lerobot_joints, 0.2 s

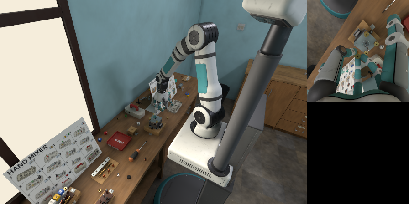R joints 25 14 132 1 34 -15, 407 -159 204, 0 1 -100, 98 -20 0, 14, tips 0 -16 146, 98 -31 141, 9 11 147, -9 12 147, -97 -32 141. Torso joints 742. Base. Camera -21 662 958, 41 -69 -60, -85 -52 2
{"j1.pos": 25.0, "j2.pos": 14.4, "j3.pos": 131.9, "j4.pos": 1.0, "j5.pos": 33.7, "j6.pos": -14.5, "grip.pos": 9, "thumb_x.pos": 0.0, "thumb_y.pos": -16.3, "thumb_z.pos": 146.2, "index_x.pos": 97.9, "index_y.pos": -31.3, "index_z.pos": 140.9, "middle_x.pos": 8.6, "middle_y.pos": 11.0, "middle_z.pos": 146.7, "ring_x.pos": -8.8, "ring_y.pos": 11.8, "ring_z.pos": 146.8, "little_x.pos": -97.3, "little_y.pos": -31.7, "little_z.pos": 140.7, "t1.pos": 741.6, "forward.pos": 0.0, "left.pos": 0.0, "turn_left.pos": 0.0}

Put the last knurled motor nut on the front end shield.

{"j1.pos": 26.1, "j2.pos": 20.3, "j3.pos": 130.9, "j4.pos": 0.2, "j5.pos": 29.0, "j6.pos": -14.4, "grip.pos": 0, "thumb_x.pos": 0.0, "thumb_y.pos": -12.2, "thumb_z.pos": 144.3, "index_x.pos": 97.9, "index_y.pos": -31.2, "index_z.pos": 141.0, "middle_x.pos": 6.3, "middle_y.pos": 8.2, "middle_z.pos": 144.7, "ring_x.pos": -6.7, "ring_y.pos": 8.9, "ring_z.pos": 144.7, "little_x.pos": -97.4, "little_y.pos": -31.6, "little_z.pos": 140.7, "t1.pos": 741.6, "forward.pos": 0.0, "left.pos": 0.0, "turn_left.pos": 0.0}
